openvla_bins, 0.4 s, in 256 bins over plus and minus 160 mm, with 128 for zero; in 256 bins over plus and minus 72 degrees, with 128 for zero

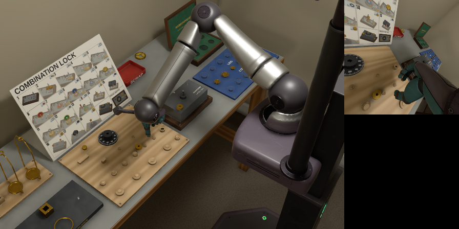R -82 51 1632, 0 70 71, 12 -71 69, 35, tips 15 22 124, 23 71 125, 6 72 125, -10 41 66, -21 39 59. Base. Camera 1272, 0 -70 -71

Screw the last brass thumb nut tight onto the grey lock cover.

115 140 122 128 87 86 93 128 128 128 128 128 128 128 128 128 128 128 128 128 128 128 128 128 128
